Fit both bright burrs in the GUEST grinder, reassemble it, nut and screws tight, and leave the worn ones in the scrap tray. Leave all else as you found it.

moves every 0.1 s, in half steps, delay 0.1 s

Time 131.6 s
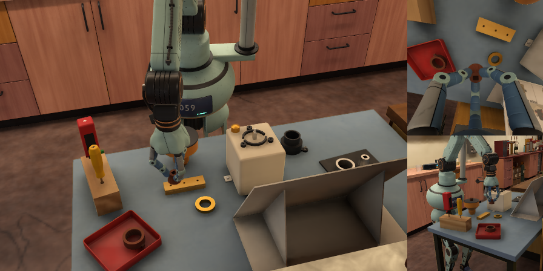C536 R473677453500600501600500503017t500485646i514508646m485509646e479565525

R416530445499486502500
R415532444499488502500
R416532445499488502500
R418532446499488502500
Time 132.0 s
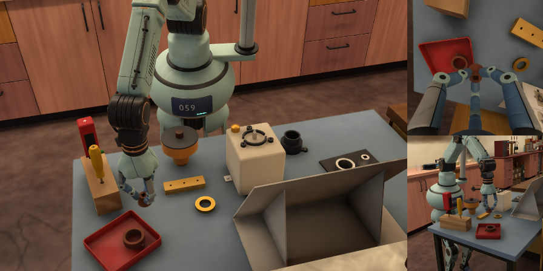C536 R455684440500600501599500513017t500485646i514508646m485509646e470580515

R418536446498488499500
R426544449498488499500i465481470m536477469
R437556457499488502500
R465564477
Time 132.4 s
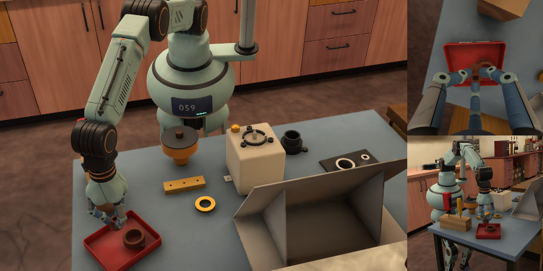C536 R439694430500600501597499522017t500485646i514509646m485509646e461600508

R487568491499496502500
R500552497
R501534498
R500514500
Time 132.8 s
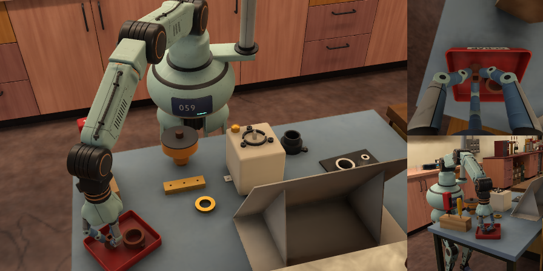C536 R437706428500600501597500524017t500485646i514509646m485509646e459610506

hold
hold
R502500501
R500504500
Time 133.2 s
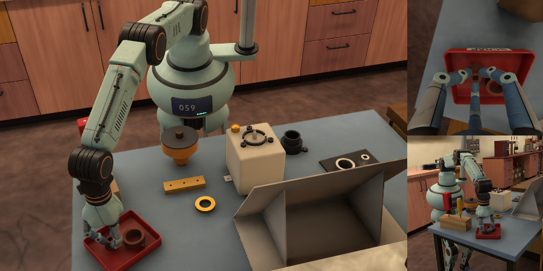C536 R437706428500600500597500524017t500485646i514509646m485509646e459610506

R500508500
R500510500
R500498500
hold
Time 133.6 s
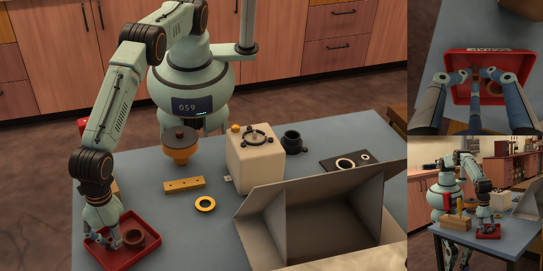C536 R437706428500600500597500524016t500485646i514509646m485509646e459610506

R500500500
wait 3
Rt500519490i477487484m525485484
Rt500503499i495497498m505497498
Rt500498500i501501500m499501500
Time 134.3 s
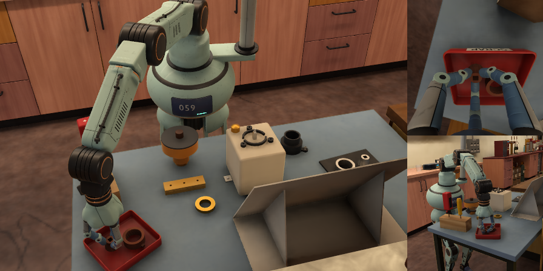C536 R437706428500600500597500524017t500485646i514509646m484509647e459610506

Rt500496500i503502500m497502500
R500502500t500492499i506504499m494503499
Rt500492500i507504500m494503500
Rt500494500i505502501m496502500
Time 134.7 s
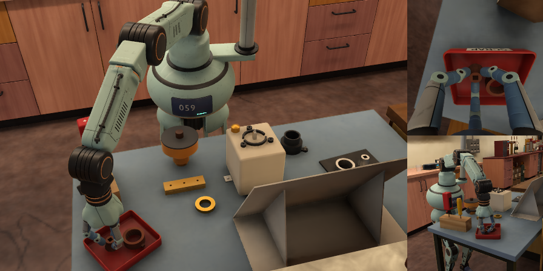C536 R437707428500600500597500524027t500479646i518511646m481511646e459610506

Ri502501501
hold
hold
R500480500t500498500i501501500m499501500
R500456500
